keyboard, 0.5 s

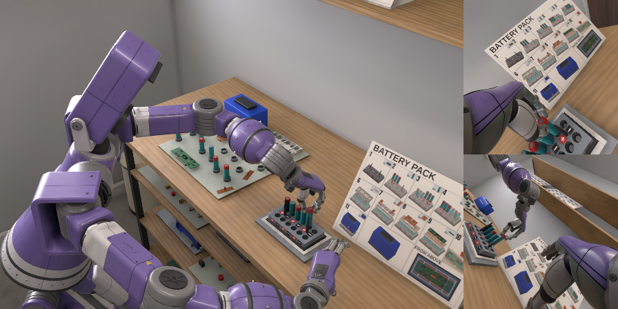R 222 954 862, 52 67 52, 15 -68 72, 96, tips 15 -12 123, 21 106 124, 4 106 125, -13 107 122. L 198 991 1130, 0 100 1, -95 0 -32, 10, tips 15 -33 124, 24 -58 126, 7 -59 125, -11 -43 56. Base. Camera 1105, -2 57 82, 100 3 0

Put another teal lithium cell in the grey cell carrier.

L> a2 f7 l1 x10
